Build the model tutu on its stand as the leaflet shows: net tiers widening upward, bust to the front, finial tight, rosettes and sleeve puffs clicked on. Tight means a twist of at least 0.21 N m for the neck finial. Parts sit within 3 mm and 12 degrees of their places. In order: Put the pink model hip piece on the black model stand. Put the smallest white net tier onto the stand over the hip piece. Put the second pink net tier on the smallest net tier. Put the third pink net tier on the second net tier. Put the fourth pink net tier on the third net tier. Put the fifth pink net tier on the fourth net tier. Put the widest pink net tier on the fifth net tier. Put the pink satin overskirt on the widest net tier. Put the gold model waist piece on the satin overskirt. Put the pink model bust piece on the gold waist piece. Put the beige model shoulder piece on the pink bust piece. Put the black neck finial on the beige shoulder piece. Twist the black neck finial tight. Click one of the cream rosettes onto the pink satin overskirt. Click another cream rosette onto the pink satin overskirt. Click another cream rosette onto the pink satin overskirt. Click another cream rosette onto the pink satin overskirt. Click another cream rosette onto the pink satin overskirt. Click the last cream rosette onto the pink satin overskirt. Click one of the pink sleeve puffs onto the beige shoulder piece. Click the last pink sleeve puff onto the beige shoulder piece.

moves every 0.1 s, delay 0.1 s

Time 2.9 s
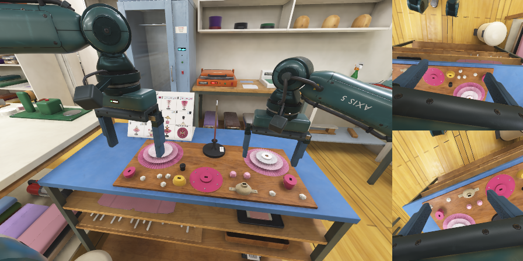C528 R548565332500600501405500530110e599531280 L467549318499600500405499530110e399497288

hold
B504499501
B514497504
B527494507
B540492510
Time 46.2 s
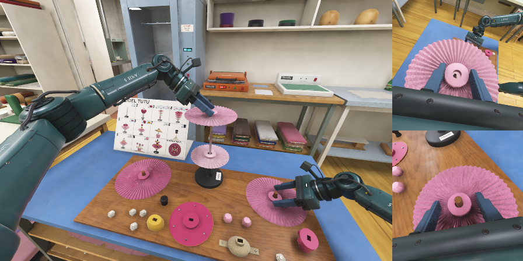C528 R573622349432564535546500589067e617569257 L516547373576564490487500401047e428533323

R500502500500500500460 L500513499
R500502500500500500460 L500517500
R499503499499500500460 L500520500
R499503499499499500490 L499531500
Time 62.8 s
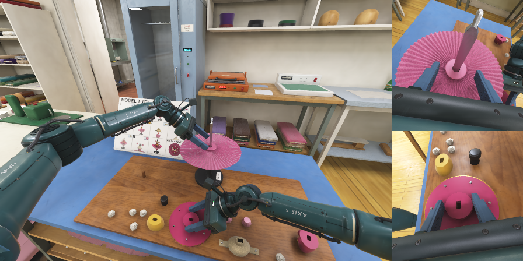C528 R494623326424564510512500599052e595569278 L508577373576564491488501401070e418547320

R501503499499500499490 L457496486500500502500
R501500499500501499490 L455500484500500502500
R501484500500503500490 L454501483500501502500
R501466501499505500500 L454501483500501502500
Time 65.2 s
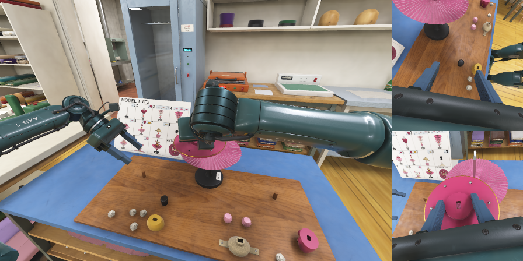C528 R503552347496565576600500505052e578527288 L451577352570571491488500401070e381544288

R505482511501512500500
R502493504
hold
hold
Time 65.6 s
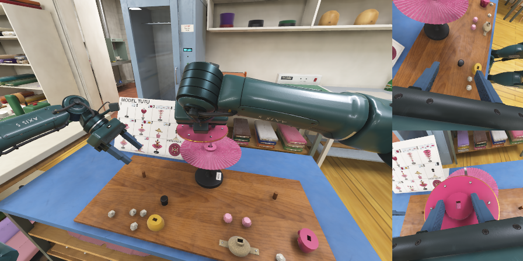C528 R504547350504564576600500494052e574524289 L451577352570571491488500401070e381544288

R506501517 L505517488500504499491
R512501533 L510534476500508497500
R515501539 L512541471500509497500
R514500538 L511540471499508498500
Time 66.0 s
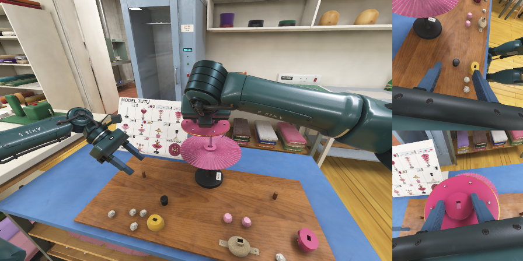C528 R508547359504564576600500494052e574525289 L454587345571569486480500402061e380545287

R513500537 L511539471499508497500
R513501535 L511540471499509497500
R508502523 L511540471499509498500
R503504510 L511536474499508498500
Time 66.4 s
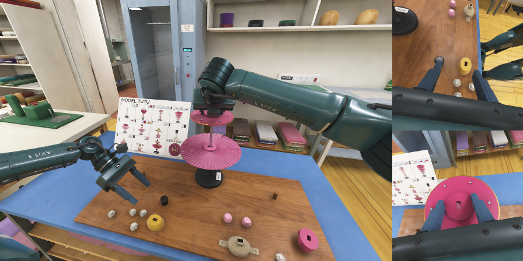C528 R514548375504565576600500494052e571527290 L460607330571565474466500406061e380548285

R500509503 L507522483
R499513500
R500516500
R500520500 L500499501500501500500
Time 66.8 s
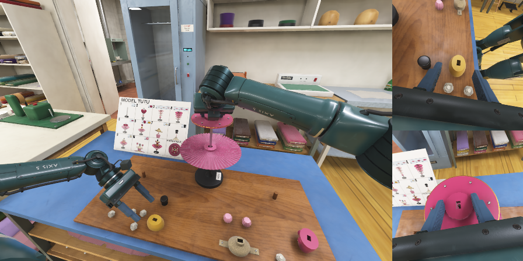C528 R514553376504564577600500494052e571530290 L462612326571564471462500407061e380550286

R500532500
R500543499 L500500500
R500549499
R500546498e500519502
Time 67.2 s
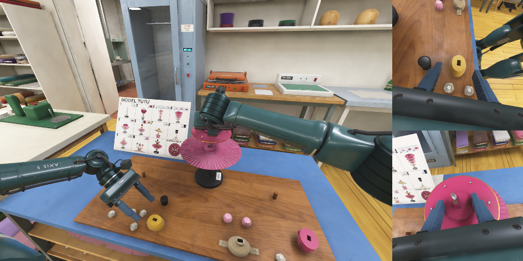C528 R514567377504564577600500494052e573536291 L462612326571564470462500408061e381550286

R499533498
R499519498499500500500
R499510498
R499508498
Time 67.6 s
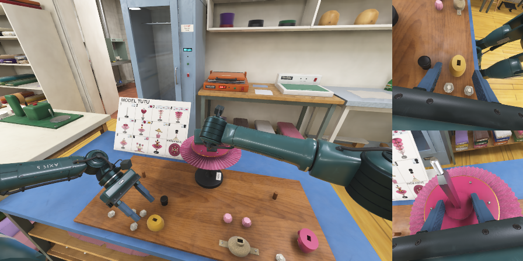C528 R514580377505564577600500494052e573543291 L462613326571564470462500408061e381550286

hold
hold
R499503498499500500515 L508507496500498500500
R499503498499500500513 L516514492500496500500e502501504
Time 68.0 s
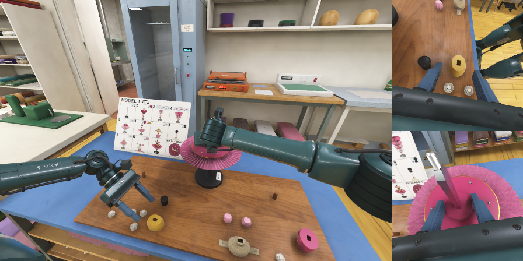C528 R514581377504564577600500494052e573543291 L463614325571564471463500407061e381550287

L519517491500496500500
R499500498 L517516493501497500500
R500488490499499500500 L511515494500498500500
R502476481499496500503 L504511498500499500460
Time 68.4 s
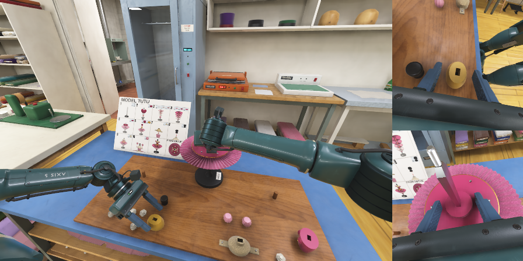C528 R514579374504564577600500495065e574542291 L470620322572564475467500406061e382552288

R509480480500490500500 L501505499500500500460
R515495483499484500500 L500501500500500500460
R518504486499482500500 L500501500500500500460
R518507487499481500500 L500500500500500500490
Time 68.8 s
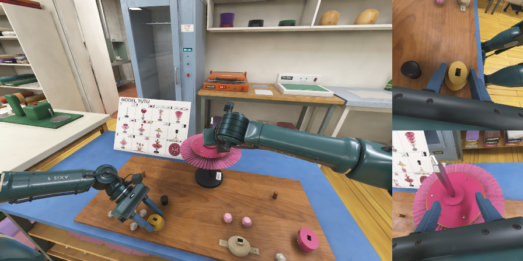C528 R519575366488565575599500516068e590541286 L470622322573564475467500406043e382552289

R517507487499481500500 L500500500500500500490
R518507487499481500500 L500497500500500500490
R518507487499481500500e529501480 L502483502500498500500
R518507487499481500500e527499480 L505467504500495500500
